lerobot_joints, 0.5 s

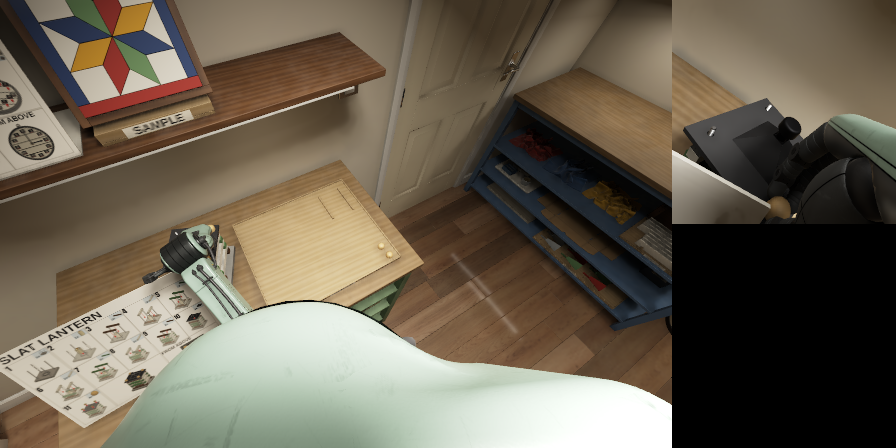R joints -26 9 110 -12 -83 17, 576 220 188, 0 0 -100, 99 12 0, 15, tips 19 39 148, 31 74 150, 8 72 149, -14 52 68. Torso joints 818. Base. Camera 97 -23 936, 52 -18 -83, -33 -95 0
{"j1.pos": -26.4, "j2.pos": 9.1, "j3.pos": 109.5, "j4.pos": -11.7, "j5.pos": -83.4, "j6.pos": 17.3, "grip.pos": 13, "thumb_x.pos": 19.2, "thumb_y.pos": 39.4, "thumb_z.pos": 148.2, "index_x.pos": 31.3, "index_y.pos": 73.9, "index_z.pos": 149.6, "middle_x.pos": 8.0, "middle_y.pos": 72.1, "middle_z.pos": 149.3, "ring_x.pos": -14.1, "ring_y.pos": 51.7, "ring_z.pos": 67.6, "t1.pos": 818.2, "forward.pos": 0.0, "left.pos": 0.0, "turn_left.pos": 0.0}

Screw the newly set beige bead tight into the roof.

{"j1.pos": -21.9, "j2.pos": 9.2, "j3.pos": 109.5, "j4.pos": -0.3, "j5.pos": -81.7, "j6.pos": 0.6, "grip.pos": 15, "thumb_x.pos": 19.2, "thumb_y.pos": 38.2, "thumb_z.pos": 148.3, "index_x.pos": 31.2, "index_y.pos": 74.9, "index_z.pos": 149.6, "middle_x.pos": 8.0, "middle_y.pos": 73.1, "middle_z.pos": 149.4, "ring_x.pos": -14.1, "ring_y.pos": 50.7, "ring_z.pos": 67.6, "t1.pos": 818.3, "forward.pos": 0.0, "left.pos": 0.0, "turn_left.pos": 0.0}
